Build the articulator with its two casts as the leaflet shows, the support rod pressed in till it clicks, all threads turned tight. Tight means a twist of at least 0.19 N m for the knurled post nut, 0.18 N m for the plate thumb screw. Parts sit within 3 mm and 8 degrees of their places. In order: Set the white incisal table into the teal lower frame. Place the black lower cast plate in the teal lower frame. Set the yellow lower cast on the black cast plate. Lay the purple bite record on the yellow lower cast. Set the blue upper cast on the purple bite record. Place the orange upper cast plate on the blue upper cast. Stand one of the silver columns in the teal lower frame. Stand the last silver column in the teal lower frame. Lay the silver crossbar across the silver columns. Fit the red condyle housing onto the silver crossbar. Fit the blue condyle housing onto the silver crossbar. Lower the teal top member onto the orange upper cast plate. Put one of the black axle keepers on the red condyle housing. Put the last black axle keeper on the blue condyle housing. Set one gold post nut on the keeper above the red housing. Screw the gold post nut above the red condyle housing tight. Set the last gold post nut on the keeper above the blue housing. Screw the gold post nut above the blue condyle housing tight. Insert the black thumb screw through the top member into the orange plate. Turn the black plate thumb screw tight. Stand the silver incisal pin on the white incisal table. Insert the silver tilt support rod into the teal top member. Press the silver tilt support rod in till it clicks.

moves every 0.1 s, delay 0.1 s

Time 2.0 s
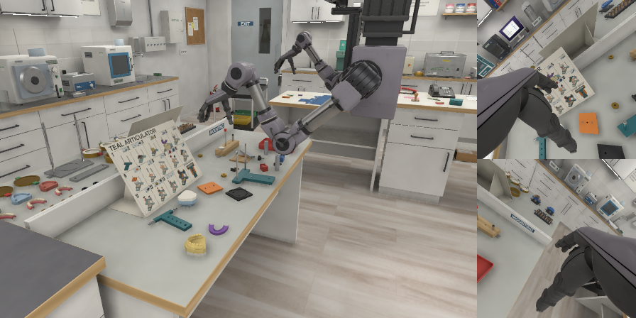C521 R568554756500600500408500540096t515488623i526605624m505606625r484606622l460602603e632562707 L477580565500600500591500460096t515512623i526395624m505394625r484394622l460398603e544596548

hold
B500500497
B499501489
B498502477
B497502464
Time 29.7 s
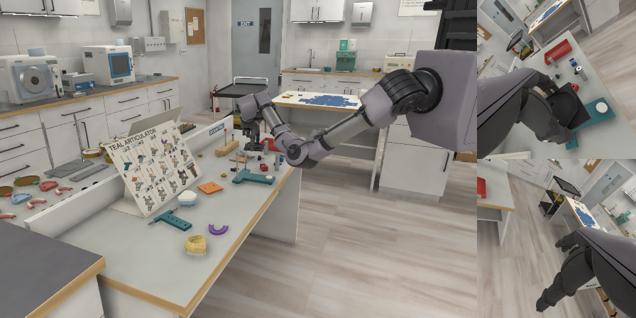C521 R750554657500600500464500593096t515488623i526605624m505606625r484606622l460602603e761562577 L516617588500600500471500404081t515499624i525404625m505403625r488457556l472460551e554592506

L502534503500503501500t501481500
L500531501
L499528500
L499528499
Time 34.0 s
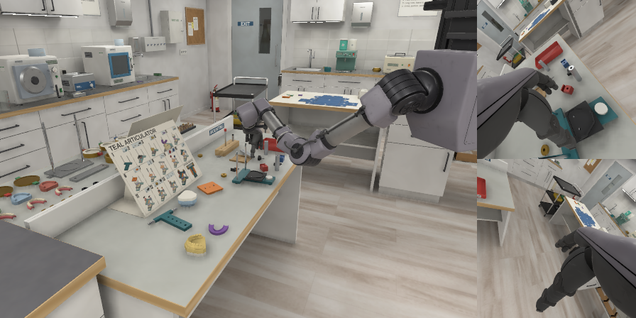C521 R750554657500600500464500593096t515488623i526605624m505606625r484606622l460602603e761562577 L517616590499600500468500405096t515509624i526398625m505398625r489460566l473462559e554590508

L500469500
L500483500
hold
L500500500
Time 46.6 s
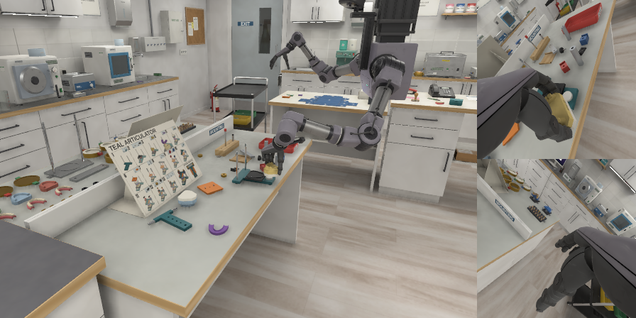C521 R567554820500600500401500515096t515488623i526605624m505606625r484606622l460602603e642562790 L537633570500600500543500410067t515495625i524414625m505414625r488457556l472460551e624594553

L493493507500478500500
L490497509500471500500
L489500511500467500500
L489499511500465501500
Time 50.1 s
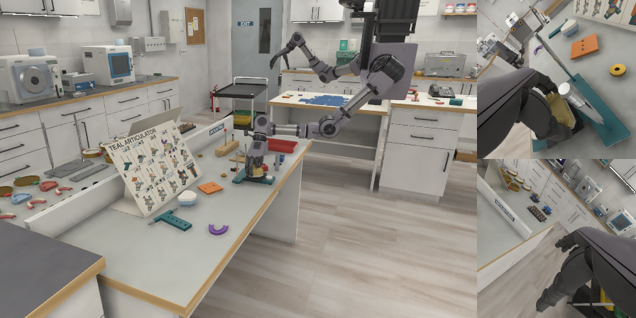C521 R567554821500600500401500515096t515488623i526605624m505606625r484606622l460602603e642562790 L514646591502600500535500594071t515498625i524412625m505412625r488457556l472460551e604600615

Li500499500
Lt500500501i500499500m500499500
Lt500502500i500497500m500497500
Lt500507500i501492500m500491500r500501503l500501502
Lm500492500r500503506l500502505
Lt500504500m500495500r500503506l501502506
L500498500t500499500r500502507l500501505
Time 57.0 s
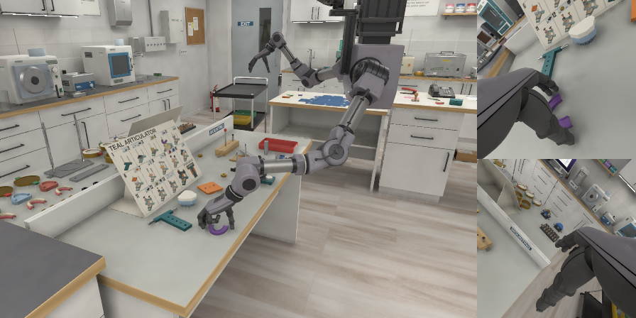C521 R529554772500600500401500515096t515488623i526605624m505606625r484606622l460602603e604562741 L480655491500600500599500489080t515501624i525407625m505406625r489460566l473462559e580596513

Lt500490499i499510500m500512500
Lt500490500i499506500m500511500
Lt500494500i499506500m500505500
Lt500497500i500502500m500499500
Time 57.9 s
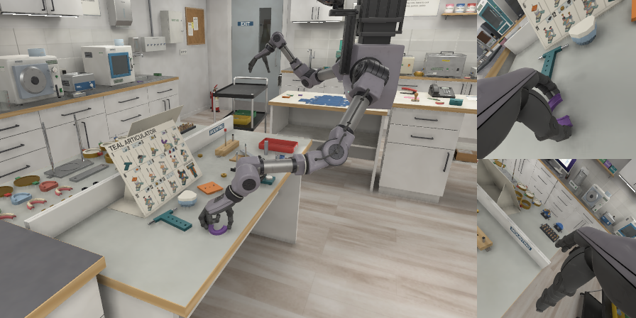C521 R529554772500600500401500515096t515488623i526605624m505606625r484606622l460602603e604562741 L480655491500600500599500489064t515493624i524413625m505415625r489460563l473462556e580596513

Ll500500498
Lr500500497l500500498
Lr500500497l500499498
L501499500
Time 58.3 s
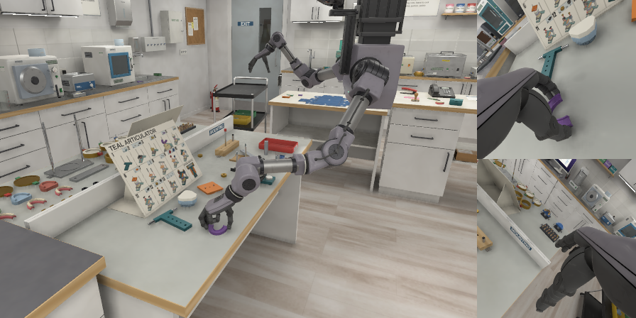C521 R529554772500600500401500515096t515488623i526605624m505606625r484606622l460602603e604562741 L480655491500600500599500489063t515493624i524414625m505415625r489460560l473462554e580596513

L501489500r500499497l500499498
L500476500
L499462499
L500456500m500504499r500499499l500499499
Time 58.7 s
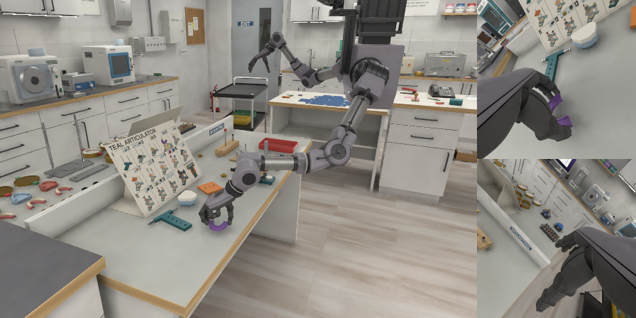C521 R530554772500600500401500515096t515488623i526605624m505606625r484606622l460602603e604562741 L480644490500600500599500489063t515493624i524414625m505416625r488459557l473461552e582595510

L500461500
L500471500
L500483500500500500500
hold
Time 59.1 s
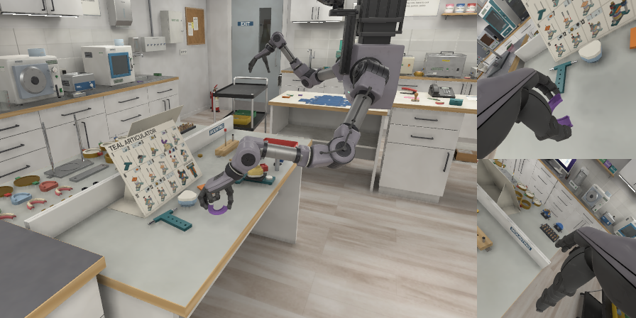C521 R530554772500600500401500515096t515488623i526605624m505606625r484606622l460602603e604562741 L480633490500600500599500489063t515493624i524414625m505415625r488458556l472460552e583592505

Lr500499499l500499499
hold
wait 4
L500500501
hold
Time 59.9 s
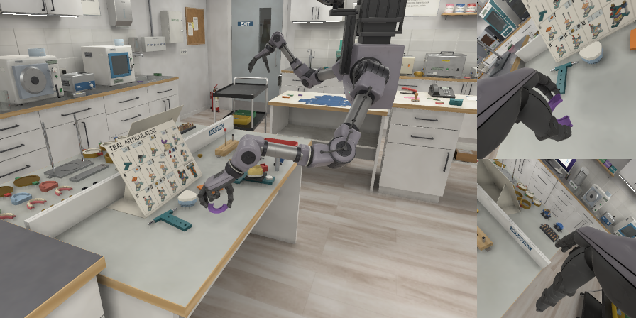C521 R530554772500600500401500515096t515488623i526605624m505606625r484606622l460602603e604562741 L480633491500600500599500489063t515493624i524414625m505415625r488457555l472459551e583592505

hold
hold
B498497500
B494489500
B488477500
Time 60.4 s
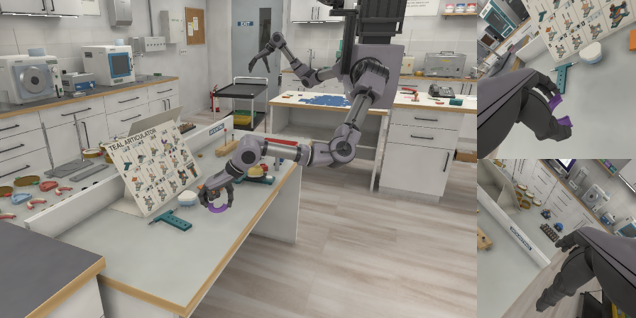C521 R531554774500600500401500515096t515488623i526605624m505606625r484606622l460602603e606562743 L482633493500600500599500489063t515493624i524414625m505415625r488457555l472459551e584592507

B482466500
B476457500
B472450499
B469444499
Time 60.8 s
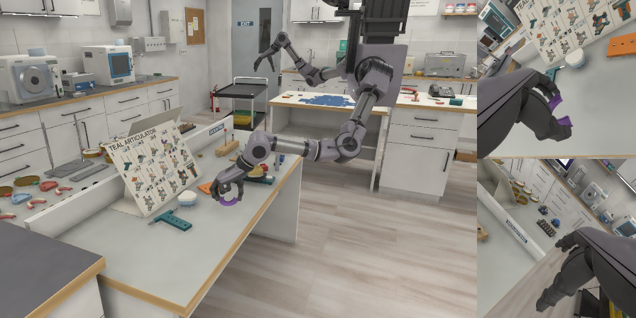C521 R545554791500600500401500515096t515488623i526605624m505606625r484606622l460602603e617562758 L495633510500600500599500489063t515493624i524414625m505415625r488457555l472459551e596592522

L500501501 B469442500
B470444500
B471448500
B474453499
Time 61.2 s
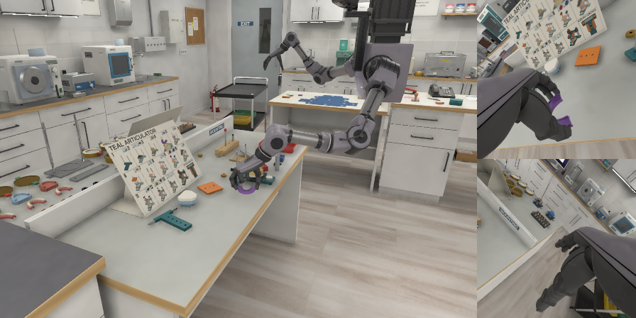C521 R561554813500600500401500515096t515488623i526605624m505606625r484606622l460602603e634562780 L511633532500600500599500489063t515493624i524414625m505415625r488457555l472459551e612592544

B478461500
B484470500
B491483500
hold
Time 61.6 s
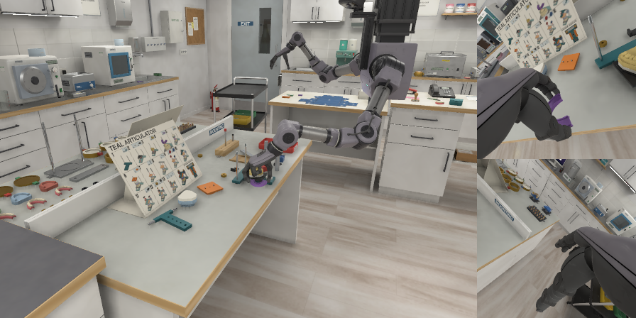C521 R569554823500600500401500515096t515488623i526605624m505606625r484606622l460602603e643562792 L519634542500600500599500489063t515493624i524414625m505415625r488457555l472459551e621592556

hold
L499493505500495500500 B500500500
L499490514500489500500
L499494527500481500500
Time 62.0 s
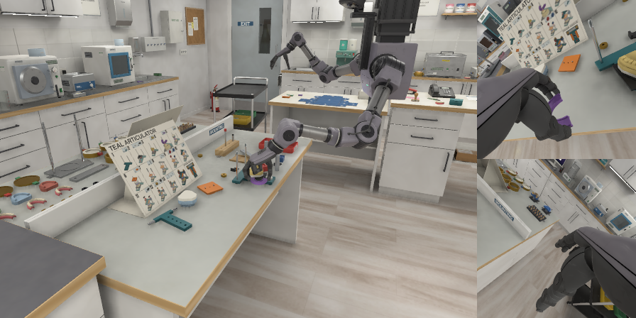C521 R569554823500600500401500515096t515488623i526605624m505606625r484606622l460602603e643562792 L518631544500600500600500497063t515493624i524414625m505415625r488457555l472459551e622594557

L497498535500474500500
L497500542500468500500
L497500543500467500500
L497500544500466500500
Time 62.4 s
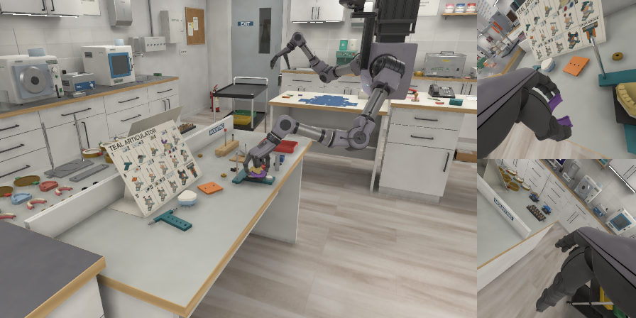C521 R569554823500600500401500515096t515488623i526605624m505606625r484606622l460602603e643562792 L517631560500600500593500538063t515493624i524414625m505415625r488457555l472459551e619604576

L497500544500466499500
L496500545499466499500
L496500544499467499500
L497501543499467500500
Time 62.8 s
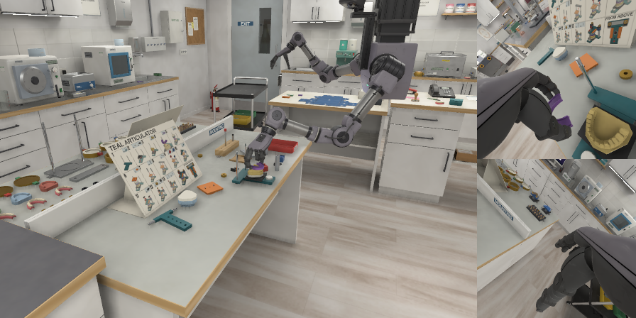C521 R569554823500600500401500515096t515488623i526605624m505606625r484606622l460602603e643562792 L516631578500600500564500577063t515493624i524414625m505415625r488457555l472459551e610605601

L497502539499470500500
L498510528500479500500
L499516517500488499500
L501514506500495499500
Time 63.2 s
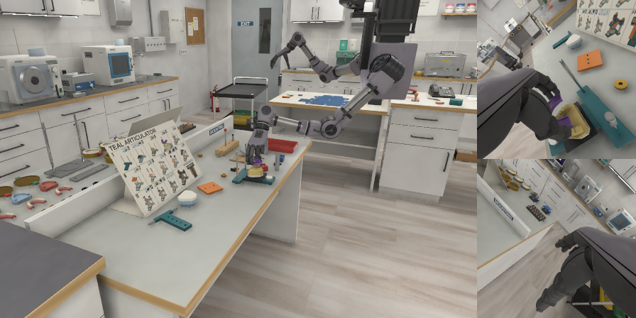C521 R569554823500600500401500515096t515488623i526605624m505606625r484606622l460602603e643562792 L515635591500600499535500594063t515493624i524414625m505415625r488457555l472459551e605601615

L499505502
hold
L500500500
L500500500500500500500
L500503501499499501500
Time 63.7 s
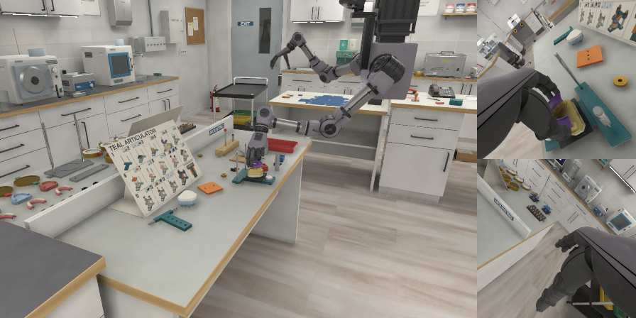C521 R569554823500600500401500515096t515488623i526605624m505606625r484606622l460602603e643562792 L515635591500600500535500594063t515493624i524414625m505415625r488457555l472459551e604600615

L500507502499498501500
L501509502499498501500
L500507500
L500505500
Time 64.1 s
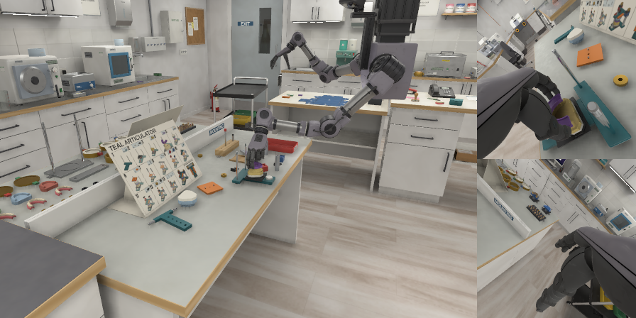C521 R569554823500600500401500515096t515488623i526605624m505606625r484606622l460602603e643562792 L515638591499600498533502594063t515493624i524414625m505416625r488457555l472459551e605601616

L500502500
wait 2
Lt501493500i500504500m500502500
Lt500501500i500501500m500501500
Li500499500m500499500
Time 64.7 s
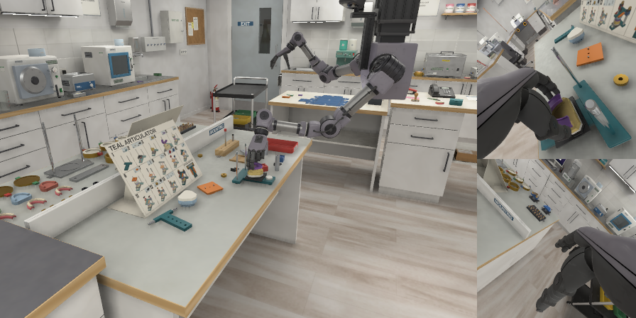C521 R569554823500600500401500515096t515488623i526605624m505606625r484606622l460602603e643562792 L515639591499600498533502594065t514495624i524414625m505415625r488457555l472459551e605601616

hold
Lt501500500i500499500m500498500
Lt500501500i500499500
Lt500505500i501495500m500495500r500500501
Lt500506500i501494500m500493500r500502505l500501504
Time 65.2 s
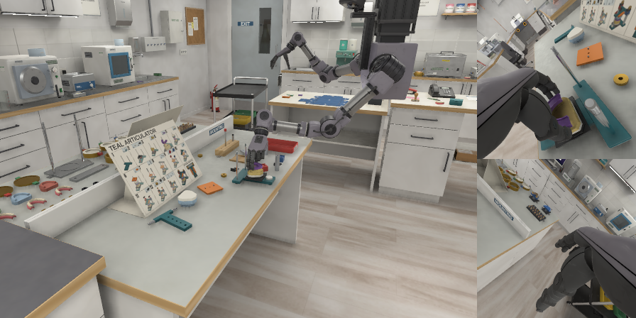C521 R569554823500600500401500515096t515488623i526605624m505606625r484606622l460602603e643562792 L515639591499600498533502594070t515496624i524411625m505413625r488457555l472459551e605601616

Lt500504500r500502507
Lr500502508l500501504
Ll500501504
Lr500500504l500501504
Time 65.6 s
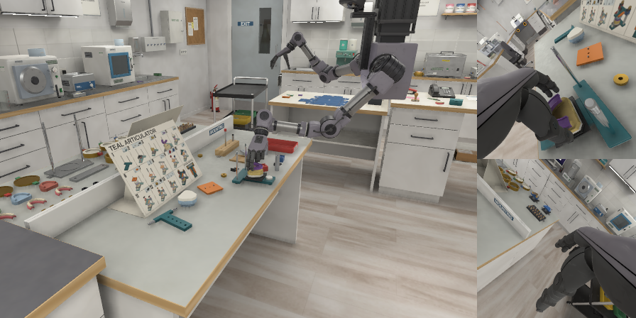C521 R569554823500600500401500515096t515488623i526605624m505606625r484606622l460602603e643562792 L515639591499600498533502594079t514500624i525407625m505407625r489460563l472461555e605601616

L500493500r500500502l500501504
L500481500l500501502
L499468500l500501501
L500457500
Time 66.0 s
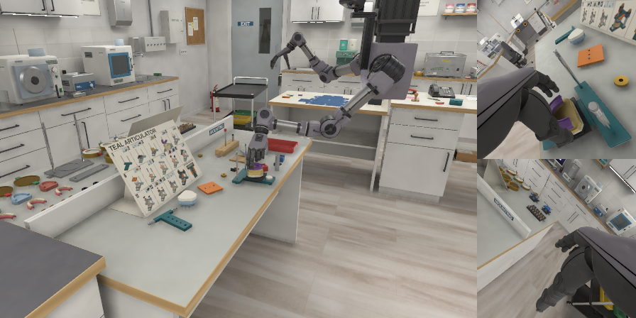C521 R569554823500600500401500515096t515488623i526605624m505606625r484606622l460602603e643562792 L515634591498600498533502594079t514501624i525407625m505407625r489460566l473462559e604600616

L500452500
L500449500
L500453500
L500464500
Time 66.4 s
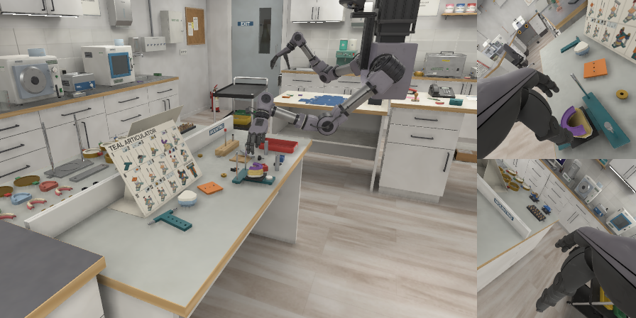C521 R569554823500600500401500515096t515488623i526605624m505606625r484606622l460602603e643562792 L515612591498600498533502594079t514501624i525407625m505407625r489460566l473462559e599595617

L500477500
L500489500
hold
L500500500
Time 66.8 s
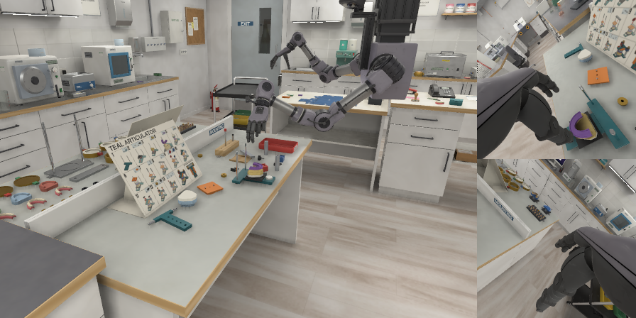C521 R569554823500600500401500515096t515488623i526605624m505606625r484606622l460602603e643562792 L515605591499600498533502594079t514501624i525407625m505407625r489460566l473462559e597593617

hold
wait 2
B499505496
B498514488
B496526479
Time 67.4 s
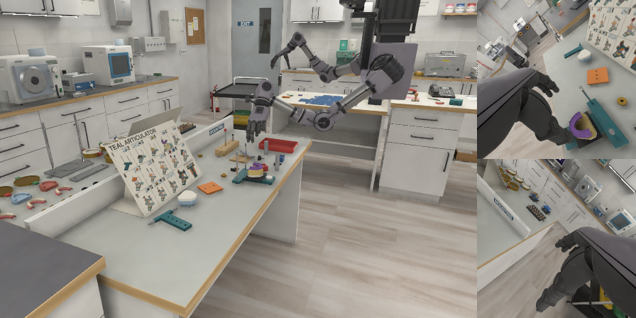C521 R571554822500600500401500517096t515488623i526605624m505606625r484606622l460602603e645562790 L514606592498600498534502594079t514501624i525407625m505407625r489460566l473462559e597593616

B495537470
B494546463
B493554456
B493560451
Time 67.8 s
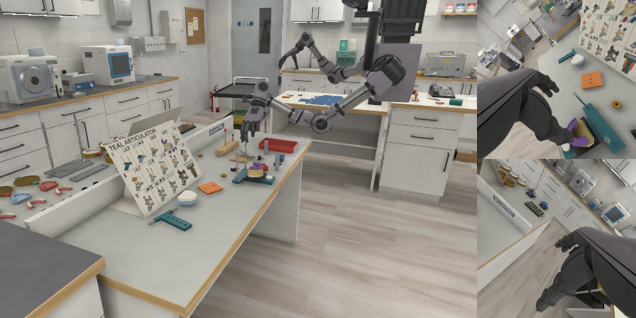C521 R590554813500600500404500528096t515488623i526605624m505606625r484606622l460602603e658562775 L506606590498600498545502589079t514501624i525407625m505407625r489460566l473462559e592593606

B493566446
B493567444
B492570442
B492569443
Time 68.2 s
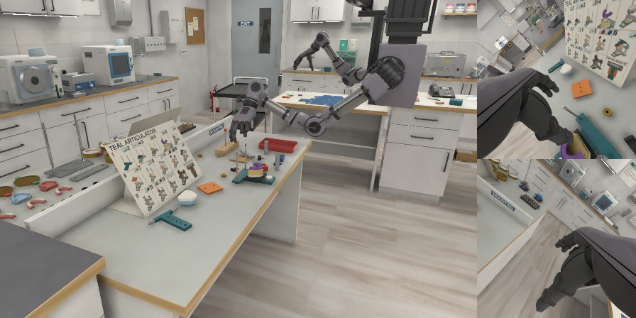C521 R614554796500600500410500544096t515488623i526605624m505606625r484606622l460602603e675562749 L494606591498600498559502581079t514501624i525407625m505407625r489460566l473462559e582593593

B492567445
B493564447
B494559452
B494550459
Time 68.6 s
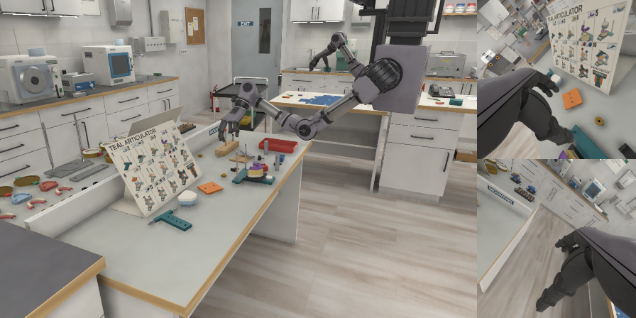C521 R633554778500600500418500557096t515488623i526605624m505606625r484606622l460602603e686562721 L484606593498600499570502571079t514501624i525407625m505407625r489460566l473462559e571593582

B494543464
B495533472
B497523481
B499513490
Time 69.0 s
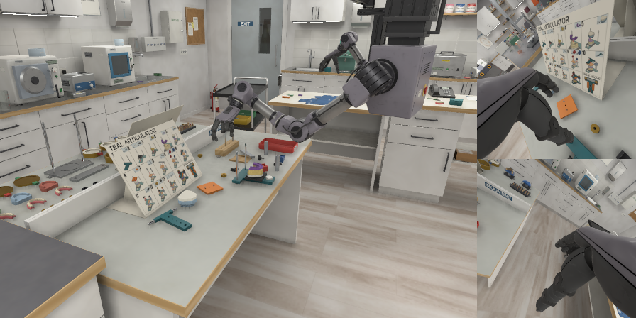C521 R641554769500600500422500562096t515488623i526605624m505606625r484606622l460602603e691562705 L479605594498600499575502566079t514501624i525407625m505407625r489460566l473462559e564593576

hold
hold
hold
hold
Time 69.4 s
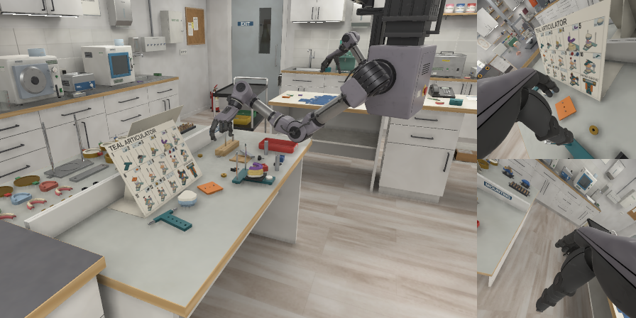C521 R641554768500600500422500563096t515488623i526605624m505606625r484606622l460602603e691562704 L479606595498600499576502565079t514501624i525407625m505407625r489460566l473462559e563593576

hold
hold
L494505488500506500500t501502500i500497500m500497500
L487512474500513500500t501503500i500496500m500496500
L478519457500520499500
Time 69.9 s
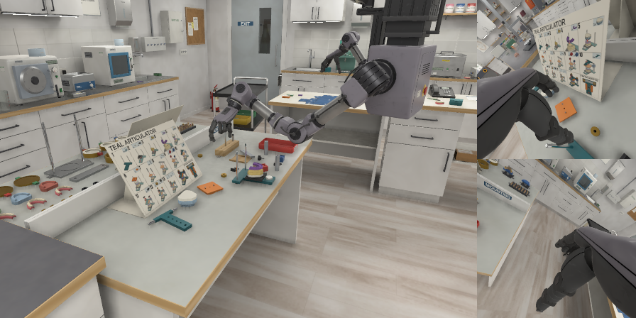C521 R641554768500600500422500563096t515488623i526605624m505606625r484606622l460602603e691562704 L475609588498600499583502556084t515503624i525403625m505404625r489460566l473462559e562596570

L472524446500526499500
L466529435500532500500
L463533428500536500500
L462533426500537500500
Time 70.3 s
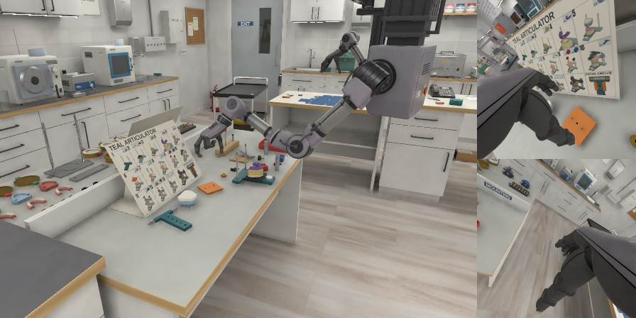C521 R641554768500600500422500563096t515488623i526605624m505606625r484606622l460602603e691562704 L463620564499600499598501518086t515504624i525403625m505403625r489460566l473462559e557601537

L463532428501536499500
L467532435501532500500
L473532446501526501500
L483534466501516501500
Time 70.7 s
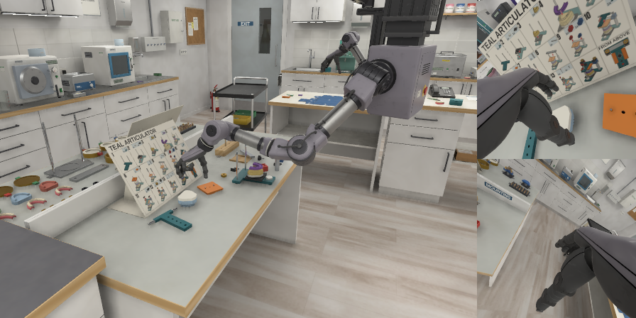C521 R641554768500600500422500563096t515488623i526605624m505606625r484606622l460602603e691562704 L450634537500600500596499472086t515503624i525403625m505403625r489460566l473462559e552591511

L492530485501507501500
L498520497500502500500
L500508499
hold
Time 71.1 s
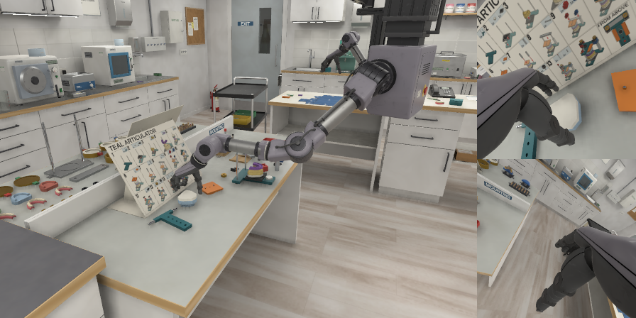C521 R641554768500600500422500563096t515488623i526605624m505606625r484606622l460602603e691562704 L448642533500600500594500466086t515504624i525403625m505403625r489460566l473462559e551590513

hold
L500509501
L500516501
L501519501
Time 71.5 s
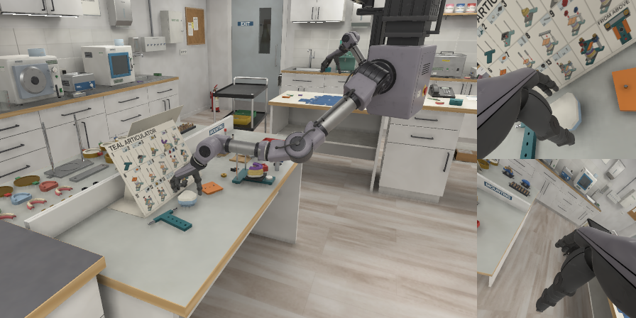C521 R641554768500600500422500563096t515488623i526605624m505606625r484606622l460602603e691562704 L448645533500600500594500466086t515504624i525403625m505403625r489460566l473462559e551591514

L500515500
L500508500
L500503500
hold
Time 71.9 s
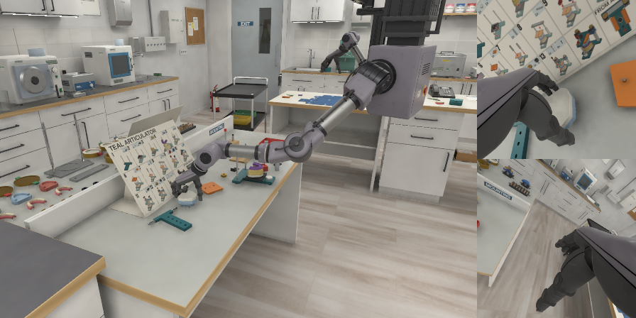C521 R641554768500600500422500563096t515488623i526605624m505606625r484606622l460602603e691562704 L448649533500600500594500466086t515504624i525403625m505403625r489460566l473462559e551592516

hold
Lt500497500i500502500m500502500
Lt500494500i499506500m500506500
Lt500491500i499509500m500509500
Lt500489500i499510500m500511500
Lt500489500i499511500m500511500
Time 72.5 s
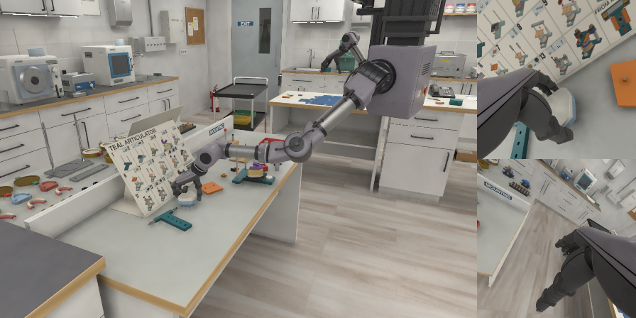C521 R641554768500600500422500563096t515488623i526605624m505606625r484606622l460602603e691562704 L448649533500600500594500466068t515495624i524412625m505412625r489460566l473462559e551592516

Lt500498500i500501500m500501500
Lt500492500i500502500m500502500r500500499l500500499
Lt500484499i500505500m500505499r500500497l500500497
Lt501479498i499509500m500509499
Lr500500497
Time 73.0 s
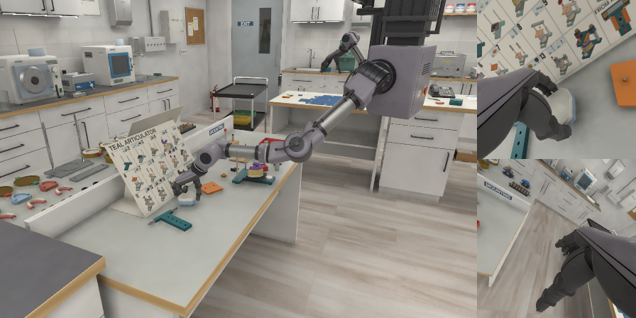C521 R641554768500600500422500563096t515488623i526605624m505606625r484606622l460602603e691562704 L448649533500600500594500466062t515491624i524414625m505414625r489460563l473462557e551592516

Lt502479498i499512500m500512499r500500497l500500498
Li499512499l500500498
Lr500500497l500500498
L500498500r500499497l500499498
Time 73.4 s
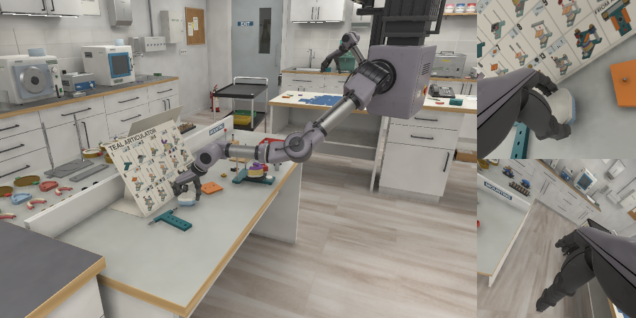C521 R641554768500600500422500563096t515488623i526605624m505606625r484606622l460602603e691562704 L448649533500600500594500466061t515491624i524415625m505415625r489460560l473462555e551592516

L500487500
L500474500m500511498r500499498l500499498
L499461500
L499453500r500499498l500499498
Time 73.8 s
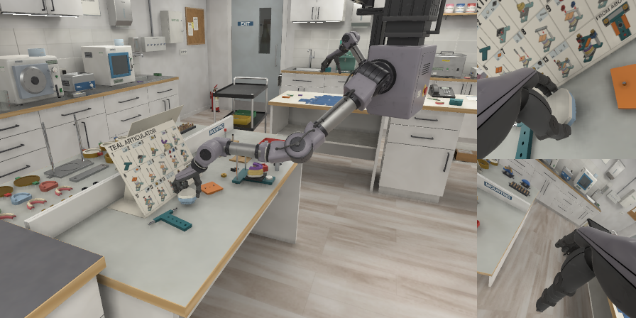C521 R641554768500600500422500563096t515488623i526605624m505606625r484606622l460602603e691562704 L448642533500600500594500466061t515491624i524415625m505415625r488459558l473461553e551590512

L499449500
L502447501
L511447509
L525447520
